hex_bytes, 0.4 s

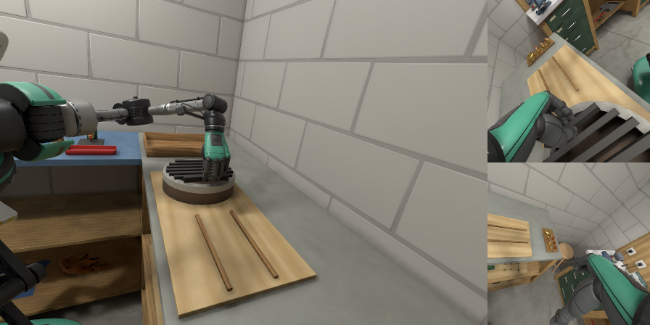R -275 46 216, 0 100 0, 95 0 -30, 96, tips 15 -12 123, 21 106 124, 4 106 125, -13 107 122, -28 104 102. L -73 295 672, -10 98 20, -34 -22 91, 8, tips 15 -34 124, 22 -57 126, 4 -57 125, -12 -55 122, -28 -54 110. Camera 1239, 5 33 94, 99 -15 0

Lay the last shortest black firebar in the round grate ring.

8008008008008008000008008008008008008008008008008008008008008008007E77E382E800800800FFF7F08088098008008007FD7F0809800800800800800800
